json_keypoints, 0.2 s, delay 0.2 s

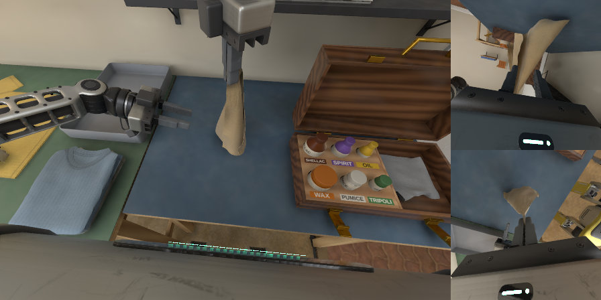R 391 20 291, 0 0 -100, -84 -54 0, 2. L 407 134 147, 5 -95 -32, 100 6 -1, 33. Base. Head 5 58. Camera 109 6 486, 53 5 -85, 9 -100 0
{"right": {"points": [391.4, 19.5, 410.6, 400.1, 25.9, 290.6, 381.9, 14.1, 290.6]}, "left": {"points": [401.4, 247.4, 185.2, 433.9, 135.2, 147.1, 380.9, 132.2, 147.7]}, "base": [0.0, 0.0, 0.000], "head": [0.087, 1.011]}

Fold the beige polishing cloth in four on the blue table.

{"right": {"points": [378.7, 17.8, 407.5, 386.5, 23.7, 287.4, 369.7, 12.8, 287.5]}, "base": [0.1, 0.0, 0.000]}
